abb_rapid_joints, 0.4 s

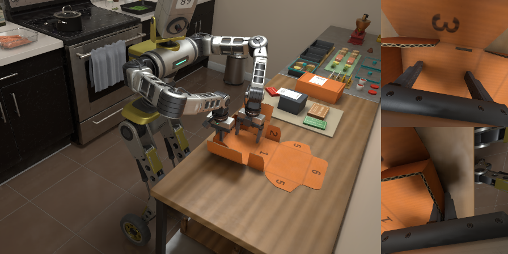R joints 96 28 -110 115 -94 64 -5, 367 -43 873, 4 15 -99, -100 -2 -5, 4. L joints 101 20 -118 93 -80 66 -21, 447 68 865, 0 0 -100, 100 2 0, 91. Torso joints 389. Base. Camera 844 -1085 1684, -43 71 -56, 83 56 7
T_ROB_R: MoveAbsJ [96.1,28.2,-109.6,114.6,-93.9,64.0,-4.9], vmax, fine, tool0;
T_ROB_R: g_MoveTo 3.9;
T_ROB_L: MoveAbsJ [100.7,19.8,-117.7,92.6,-79.9,65.7,-21.0], vmax, fine, tool0;
T_ROB_L: g_MoveTo 90.7;
Set_torso [389.3];
Set_base [0.0,0.0,0.0];

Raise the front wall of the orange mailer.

T_ROB_R: MoveAbsJ [94.1,27.7,-110.7,113.4,-93.5,63.4,-5.2], vmax, fine, tool0;
T_ROB_R: g_MoveTo 0.2;
T_ROB_L: MoveAbsJ [101.6,20.2,-115.2,84.6,-76.5,70.1,-29.7], vmax, fine, tool0;
T_ROB_L: g_MoveTo 98.0;
Set_torso [387.6];
Set_base [-0.1,0.1,0.0];
